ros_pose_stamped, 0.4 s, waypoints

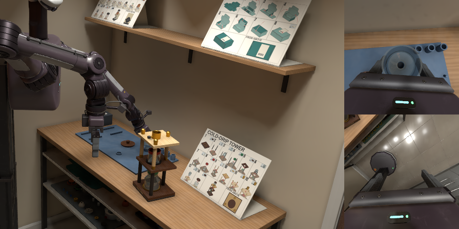R 269 -395 415, 0 0 -100, 0 -100 0, 110. L 628 421 82, 54 19 -82, 34 -94 0, 81. Base. Camera 199 -1662 997, 24 91 -33, 97 -22 10
right_pose: {position: {x: 0.2693, y: -0.3952, z: 0.4152}, orientation: {x: -1.000, y: 0.000, z: 0.001, w: 0.001}}
right_gripper: {position: 0.1100}
left_pose: {position: {x: 0.6280, y: 0.4210, z: 0.0822}, orientation: {x: -0.939, y: -0.163, z: -0.298, w: 0.050}}
left_gripper: {position: 0.0814}
base: {forward: 0.0000, left: 0.0000, turn_left: 0.000}

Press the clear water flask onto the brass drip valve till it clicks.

right_pose: {position: {x: 0.2685, y: -0.3950, z: 0.4156}, orientation: {x: -1.000, y: 0.000, z: 0.001, w: 0.001}}
left_pose: {position: {x: 0.6222, y: 0.3730, z: 0.1824}, orientation: {x: -0.946, y: -0.121, z: -0.300, w: 0.037}}
left_gripper: {position: 0.0715}
base: {forward: 0.0000, left: 0.0001, turn_left: 0.000}
